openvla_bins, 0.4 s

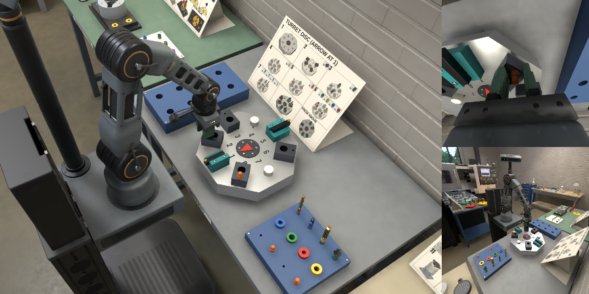R -50 -54 1359, -1 63 78, -52 -67 53, 28. Base. Camera 1153, 2 -62 -78

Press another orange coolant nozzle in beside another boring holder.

128 122 120 128 128 128 82 128 128 128
